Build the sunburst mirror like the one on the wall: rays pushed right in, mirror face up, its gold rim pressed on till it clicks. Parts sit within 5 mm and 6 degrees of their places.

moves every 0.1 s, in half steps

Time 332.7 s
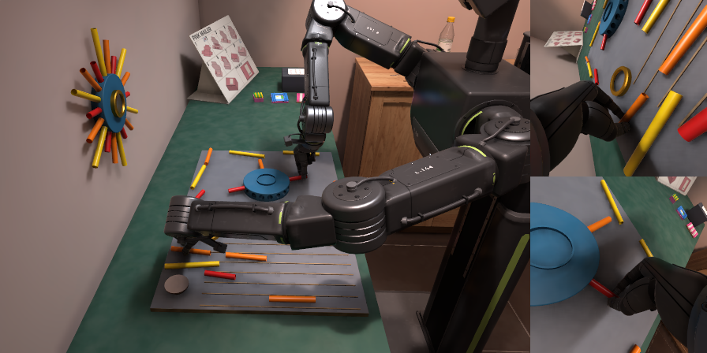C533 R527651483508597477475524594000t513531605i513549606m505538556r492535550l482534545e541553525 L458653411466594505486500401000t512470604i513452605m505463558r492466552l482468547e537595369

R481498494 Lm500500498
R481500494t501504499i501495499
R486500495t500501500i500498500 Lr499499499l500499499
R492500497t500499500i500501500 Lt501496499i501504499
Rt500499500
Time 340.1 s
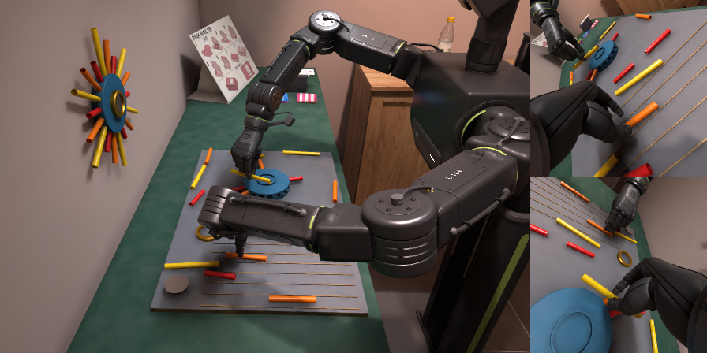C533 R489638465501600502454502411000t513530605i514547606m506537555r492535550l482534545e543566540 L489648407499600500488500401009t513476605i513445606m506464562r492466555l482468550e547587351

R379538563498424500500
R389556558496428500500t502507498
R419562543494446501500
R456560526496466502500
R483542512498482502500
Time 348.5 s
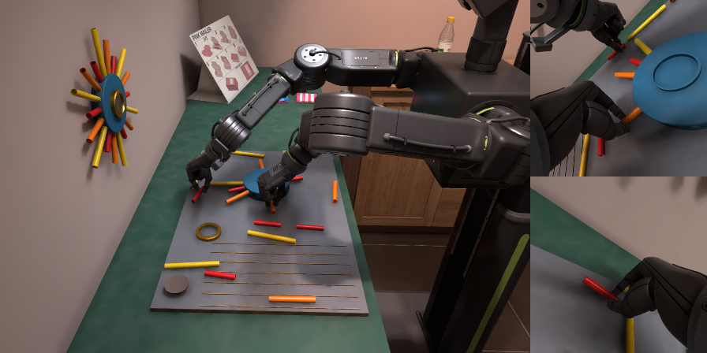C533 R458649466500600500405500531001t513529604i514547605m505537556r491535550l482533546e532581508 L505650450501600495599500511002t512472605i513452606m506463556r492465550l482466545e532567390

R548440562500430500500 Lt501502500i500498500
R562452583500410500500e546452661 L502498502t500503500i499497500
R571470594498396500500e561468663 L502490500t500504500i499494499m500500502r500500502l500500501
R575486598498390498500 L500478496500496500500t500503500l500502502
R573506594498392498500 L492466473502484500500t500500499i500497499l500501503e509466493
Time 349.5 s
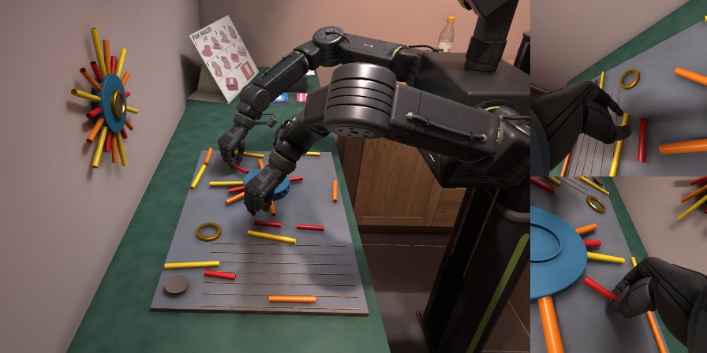C533 R478650495500600500429500430001t513529604i514547605m505538556r491535550l482534546e550580553 L496642429502600498584500555010t512476604i513445605m506463560r492466554l482467549e536555385

R504510502500496500500 L444498346502406504500m500500502l500500501e510498459
L446504346502406504500r500501501e504518455
L449512352500408504500m499500502e499522470
L451520358500412502500e495524484
L460526383500428502500e492528495
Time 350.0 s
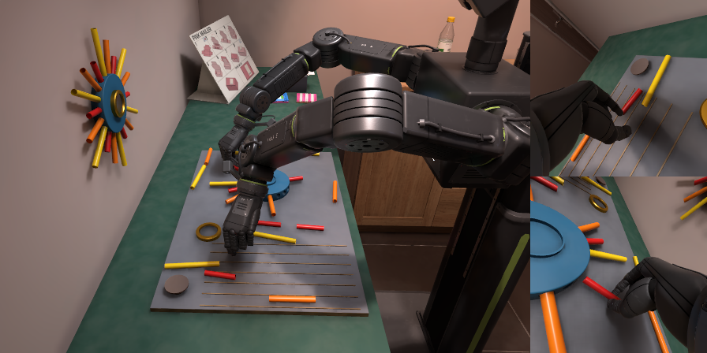C533 R478651495500600500429500429001t513529604i514547605m505538556r491535550l482534546e550581554 L486644400501600501535499594010t512476604i513444605m505464562r492466555l482467550e538557377

L473530418498448502500
L486526453498470502500
Rt502506499l500501499
L499506490
L502502496
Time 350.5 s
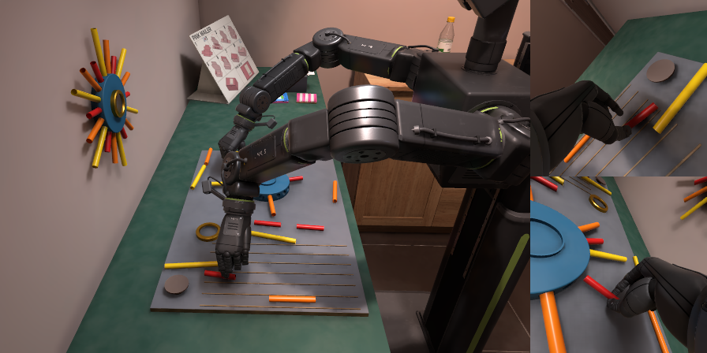C533 R478651495500600500429500429001t514529604i514547605m505538556r491535550l482534545e550581554 L483648392500600500518500598010t512476604i513444605m505464562r492467555l482467550e537561377

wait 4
R502498498
hold
hold
hold
R506498497500498500500 L502508500
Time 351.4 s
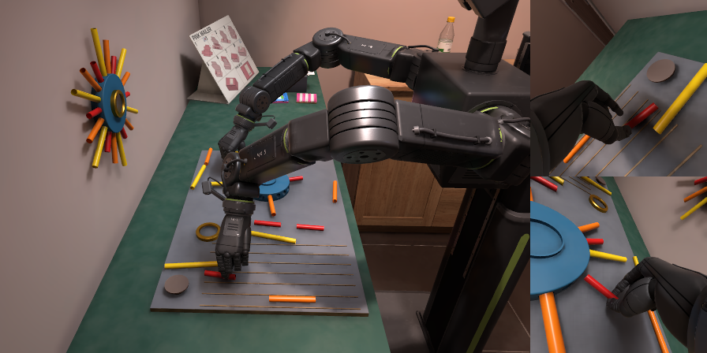C533 R478651495500600500429500429001t514529604i514547605m505538556r491535550l482534545e550581553 L483648392500600500518500598010t512476604i513444605m505464562r492467555l482467550e536561377

R508498497t500506498 L502518502
R510498497 L502524500
R510498495 L500524496t500498500i500503500
R511498493 L499518494t500495500i500505500
R511498491500498500500 L501514494i500505500
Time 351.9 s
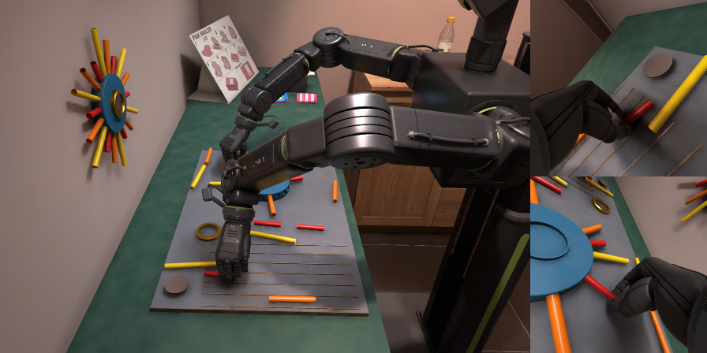C533 R480651494500600500430500429001t514529604i514547605m505538556r491535550l482534545e550580554 L482652391500600500518500598006t513474604i513447606m505464562r492467555l482467550e536564377

R511498489500494500500 Lt500496500i500506500
R509498487500492500500 Lt500496500i501506500
Lt500498500
R505498493500496500500 Lt501496499i501505498m500500499r500500499l500500499
Lt501494498i501506497m501500497r500500498l500500498
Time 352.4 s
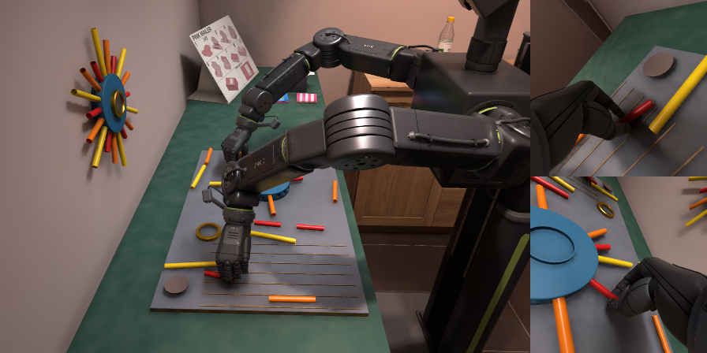C533 R481651492500600500433500426001t514529604i514547605m505538556r491535550l482534545e550581554 L482653391500600500518500598002t513472605i513451606m505463562r492467555l482467550e535564377

Lt501492498i501507498r500500497
Lt500492498i501507498m500500497l501500498
Lm500500497r500500498l501500498
R504500498 Li501507498r500500498
R507500493 L502500500
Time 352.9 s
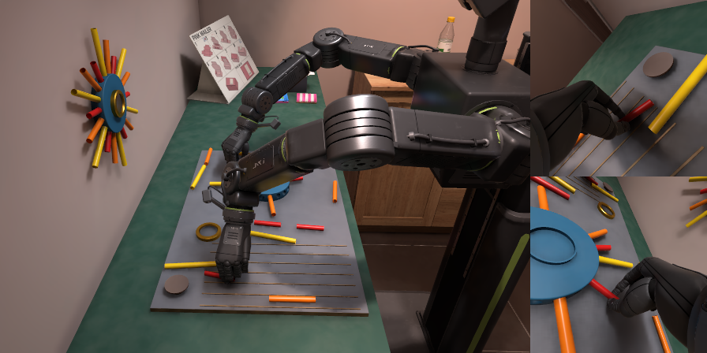C533 R481651492500600500433500426001t514529604i514547605m505538556r491535550l482534545e550581554 L482653391500600500518500598000t513470604i513452606m505463558r492467552l483467547e535564377

R513500489 Lm500500498r500499498l500499499
R517498484 L502498502
R517498486t500503499i500498499 L502492502
Rt500499500i500499500 L502478504500502500500
R508498495i500501500 L508460523500518500500
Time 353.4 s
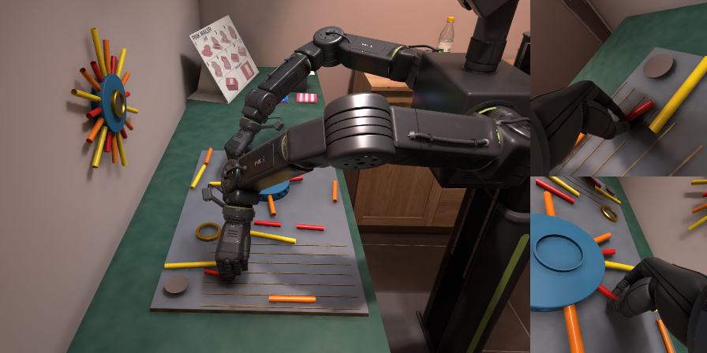C533 R483651490500600500433500426002t513528604i513548606m505538556r491535550l482534545e550580554 L482651391500600500519500598000t512470604i513452606m505463556r492466550l482466546e536564377

Rt500498500i500502500 L517444555500544500500
Rt500498500i500502500 L526444588500572500500e517442509
Rt500497500i499503500 L532454614500594500500e516446517
R502490500 L535470627500606498500e511460515
R500474502500502500500t500499500i500504500m500500502r500500502l500500501 L538482633500612498500e504490502
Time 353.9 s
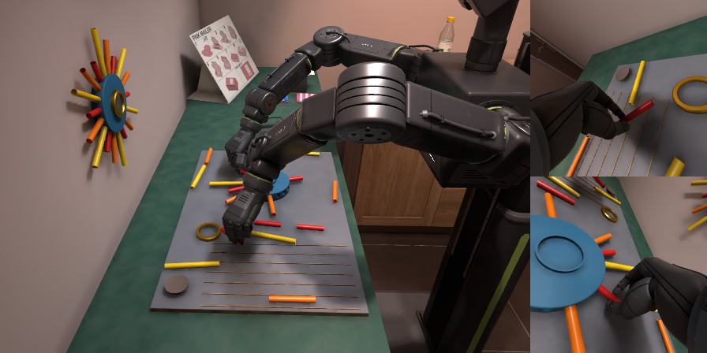C533 R484650490500600500433500426007t513525604i513551605m505538556r491535550l482534545e550580554 L487642411500600499568500574000t512470604i513452606m505463556r492466550l482466546e539554378

R481460518500518500500i500503500m500501503r500500503l500500502 L538494637502616498500e497518486
R456450546500542500500m500500502r500501503l500499504 L538502637502616500500e490542477
R426454577500568500500t499499500i499503500m500500502r500500502 L536514633502612500500e482564481
R402468601500590500500m500500502r500500502 L533530626502604502500e479570492
R391490612500600502500l501499502 L527542602502584502500
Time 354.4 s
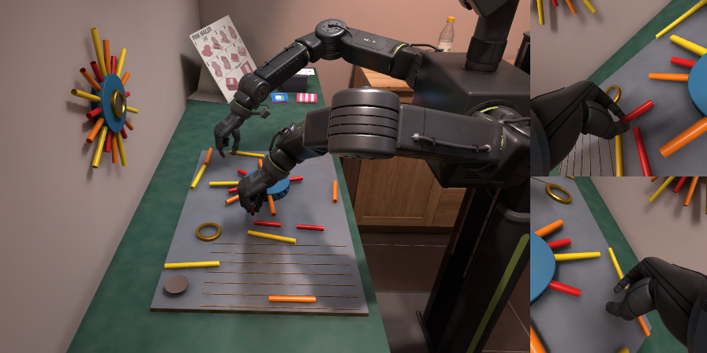C533 R471642502501600499410501456010t513524604i513555605m505538560r491535554l482533549e550575554 L494645438501600499600500505000t512470604i513452606m505463556r492466550l482466546e537561376

R390510614502600502500t500499500m500500502 L518546567504556502500
R408522596502584502500r500499501e462514451 L511538533502530500500
R438530566502558504500e468518459 L505524512t502494498r499499499l500500499
R467528537502534504500m500499501 L504512502
Rr500499501
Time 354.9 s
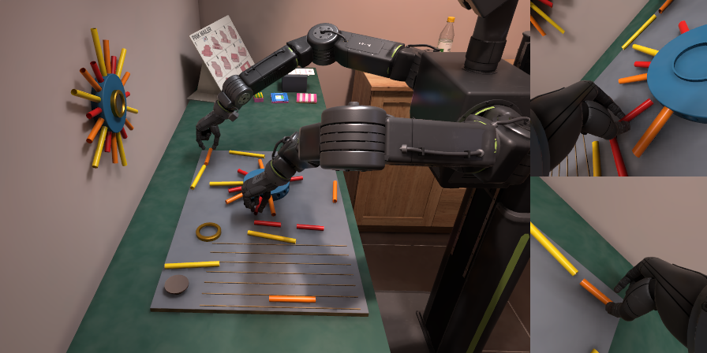C533 R456647517500600499400500501011t513523604i512555605m506537562r491534555l482533550e545576547 L496651444500600499599500487000t513470604i513452606m505463556r491465549l482466545e534567378

R497510506
hold
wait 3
R504498498
hold
L500500498
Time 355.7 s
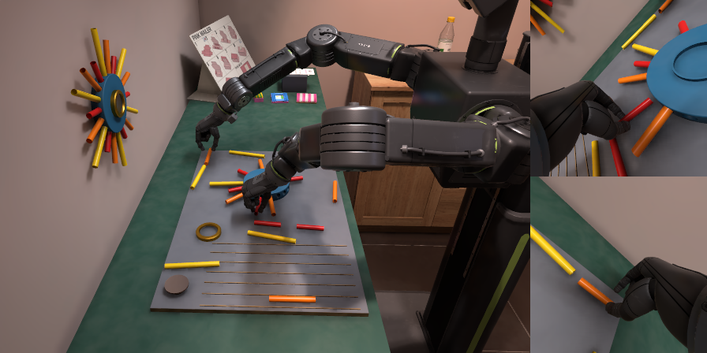C533 R456648518500600500400500503010t513523604i512555605m506537562r492533556l482533550e544577546 L496651444500600500599499487000t514470604i513452606m505463556r491465549l482466545e534567378

hold
hold
L502498498
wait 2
R504506498 L506498499t499494498
R504516498 L508496501
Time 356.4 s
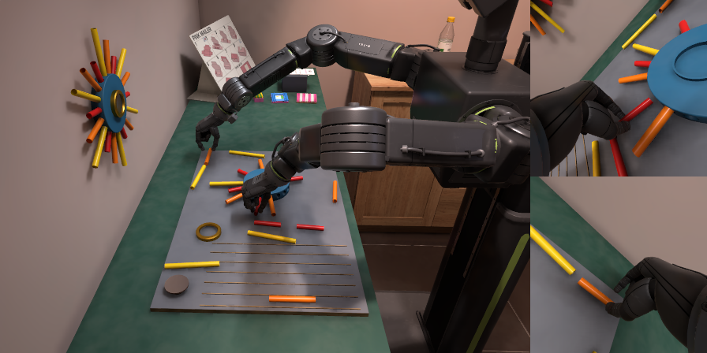C533 R456648518500600500400500503010t513523604i512555605m506537562r492533556l482533550e544577546 L496651444500600500599499487000t514470604i513452606m505463556r491465549l482466545e534567378

R504522498 L508496505
R502524498t500502500i500497500 L509498507
R502520498500500498500t500505500i501494500 L507498509
R502512498 L505498512502502500500
R502506498t500504500i501494500 L503498512502504500500
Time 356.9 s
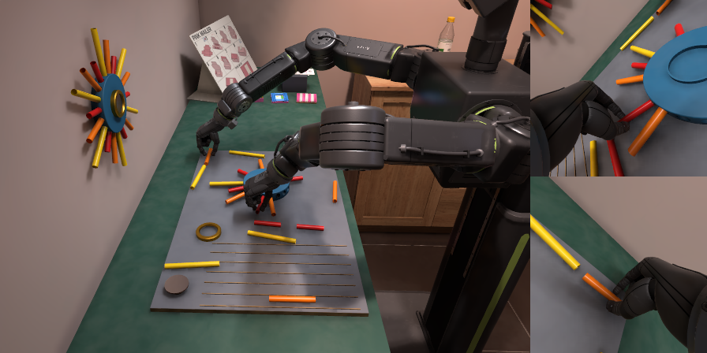C533 R456653518500600500400500503005t513527604i513551606m506537562r492533556l482533550e543580545 L497650446500600500599500487000t512470604i513452606m505463556r491465549l482466545e534567379

Rt500504500i501494500 L501500512502508502500
Rt500500499i500497500 Lt502494499
Rt501505499i501494498m500500499r500500499l500500499
Rt501506498i501494497m500500497r500500497l500500498 L502498502500502500500
Rt500508498i501493497
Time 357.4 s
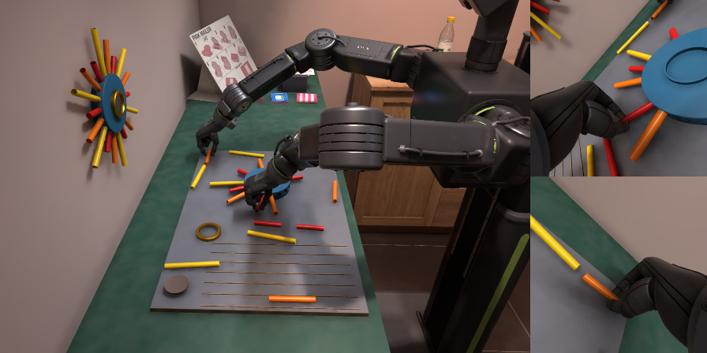C533 R456653518500600500400500503002t513528604i513548606m506537561r492533555l482533549e543580545 L497651447500600501599500483000t512470605i513452606m505463556r491465549l482466545e534568379

Rm500500497l501500498 L502498500
Rm500500497r500500498l501500498
Rr500500498 L502500498
R504500500t501505499m500500498l500501498 L499500494
L499500490
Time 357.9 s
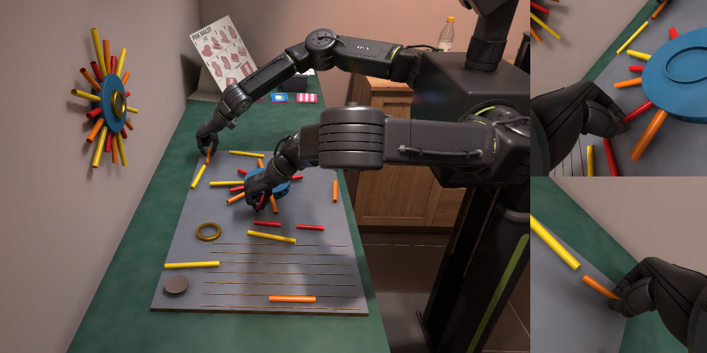C533 R456653518500600500400500503000t512530604i513548605m506537557r492533551l483533546e543580545 L497651447500600500599500483000t513470605i513452606m505463556r491465549l482466545e534568379

Rm500500499r500501499 L499498486
L499498488
hold
hold
Rr500501499l500501499
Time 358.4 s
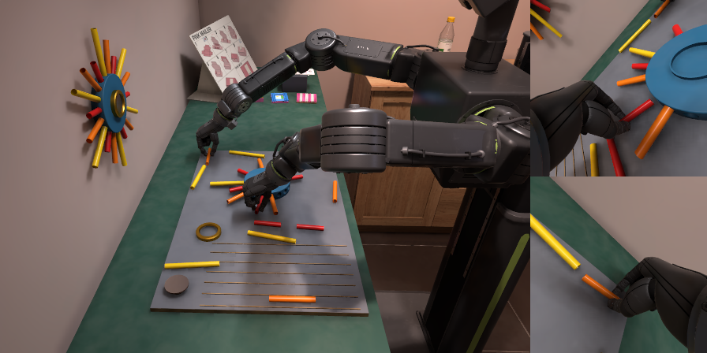C533 R456653518501600500400501503000t512529604i513548605m506537556r492535550l482534545e543580545 L496651445500600500599500483000t513470605i513452606m505463556r491465549l482466545e534568377

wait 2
L504500500
L504500504
L505500508
L505498512
L507498515500498500500
L507498515500494500500
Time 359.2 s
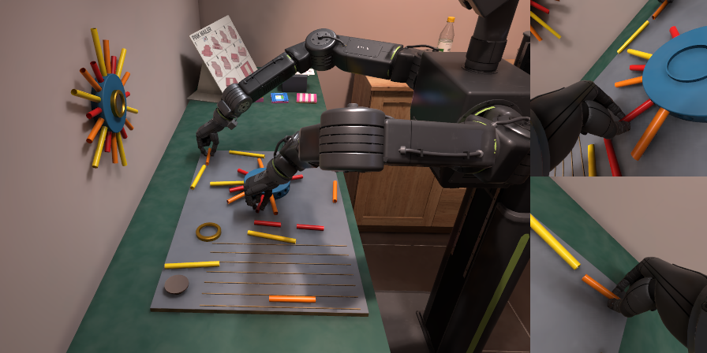C533 R456653518501600500400501503000t512529604i513548605m506537556r492535550l482535545e543580545 L497651447500600500599500483000t513470605i513452606m505463556r491465549l482466545e534568379

hold
hold
hold
hold
L503500508
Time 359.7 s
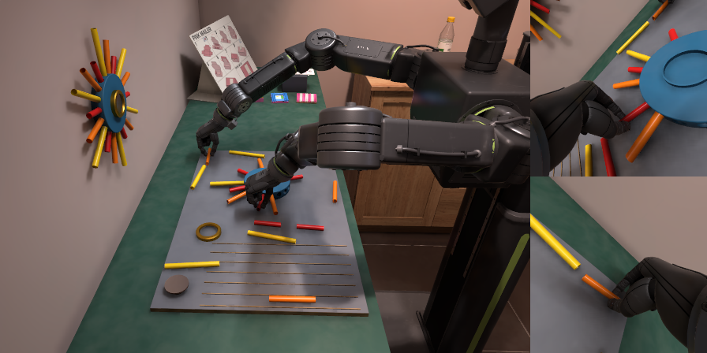C533 R456653518501600500400501503000t512529604i513548605m506537556r492535550l482535545e543580545 L497651449500600500599500485000t513470605i513452606m505463556r491465549l482466545e533568380

L505500516
L506500520
R504496498 L506498522t501495498i501505498e496498522
R504484498t502506498 L506498518t500498500i500502500
R505468492500494500500 Lt500501500i500499500
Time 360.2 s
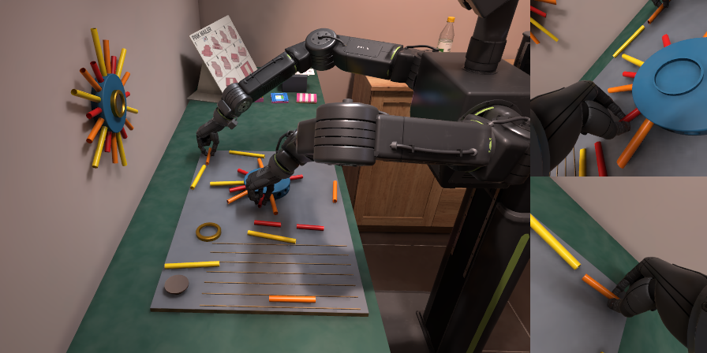C533 R456652518501600500400501503000t513529604i513547605m506537556r492535550l482535545e544580545 L498651452500600500599500485001t513471605i513452606m505463556r491465549l482466545e533568384

R515448471500470502500 Lt500501500i500499500
R529436445500442502500e516476521 Lt500502500i500498500
R543444422500416500500e516488521 L502498500t500502500i499497500
R552458405500400500500e509506513 L502496500t500504500i499495500m500500501r500500501l500500501
R555478397500390500500 L502484496500502500500m500501503l500501502
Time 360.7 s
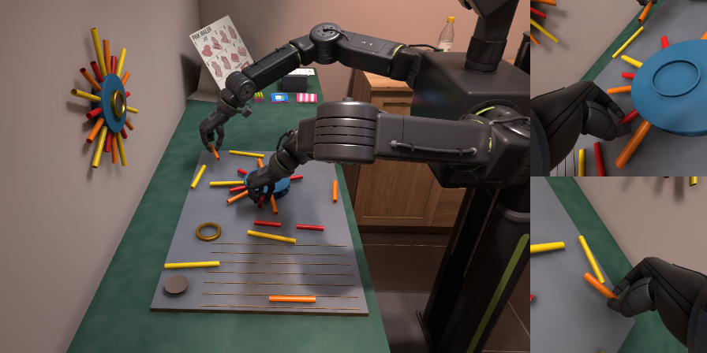C533 R463642505501600501410501457000t514530604i513547605m506537556r492535550l482535545e546576549 L498650453500600500599500485006t513474605i513448606m505463556r491465550l482466545e533568384

R555494393498386500500 L503470486500508500500r500500502
R553516399496390500500 L510460451500526500500t500500499m500501503l501501502
R548534407496400500500 L517456414500546500500t500500499m500500502r500500502l501501502
R536546433496428500500t500506499 L525462379500564500500t500501500i500499500m500500502l500500501e567488344
R522544458498458500500 L530472359500576500500m500500502r500500502l500500502e590518317
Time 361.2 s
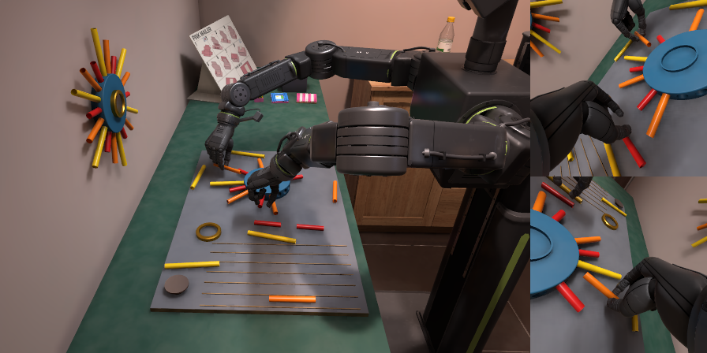C533 R471648488500600501455501411000t513529604i513547605m506537556r492535550l482535545e544587545 L500643439500600500592499460009t513476604i513446606m506464560r491465552l482468548e539563369

R512532481 L531484349500582500500t500501500e607540322
L533492347500584500500m500499501r500500502e615532347
L529496353502582500500m500499501e613536376
L526498359502578502500e609556396
L526500359502580502500r500501501e601572415
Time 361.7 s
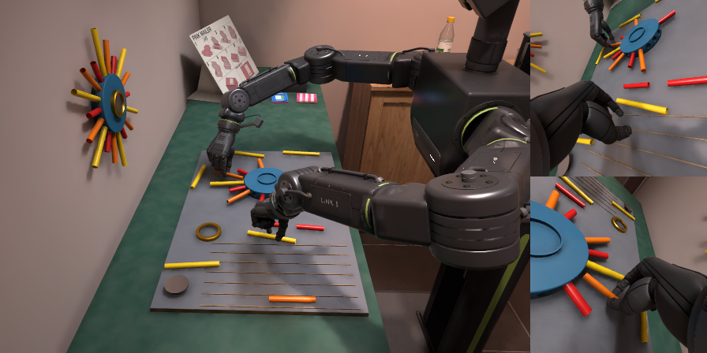C533 R472651486500600500460500409000t513530605i513547605m506537556r492535550l482535545e543590543 L506642409500600499556499417010t513476604i513445606m506464562r491465554l482468550e561571338

L527504353504584500500e587566436
L531512351504584500500e567548458
L530518357504582500500
L526524385504568500500
L519526422502548500500
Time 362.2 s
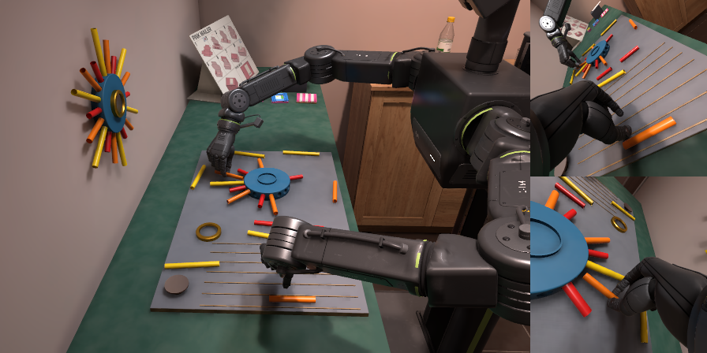C533 R472651486500600500460500409000t513530605i513547605m506537556r492535550l482535545e543590543 L511645381499600500506500400010t513476604i513445606m506463562r491466555l482468550e575581329

L512524457
L506514479500512498500
hold
hold
hold
hold
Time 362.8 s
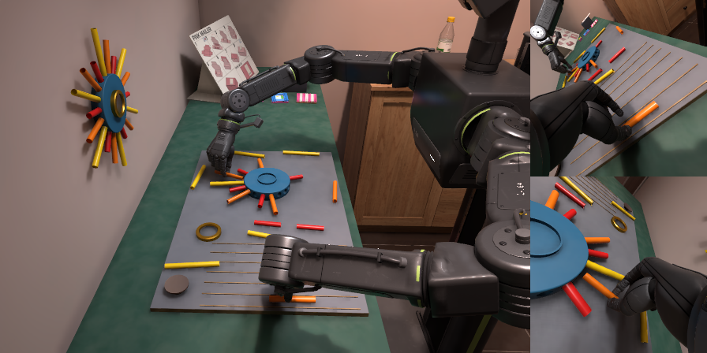C533 R472651486500600500460500409000t513530605i513547605m506537556r492535550l482535545e543590543 L512648377500600500498500400010t513476604i513445606m506463562r491466555l482468550e575582329

hold
hold
Rt500506498i501495499
L502500504
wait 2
L502498502
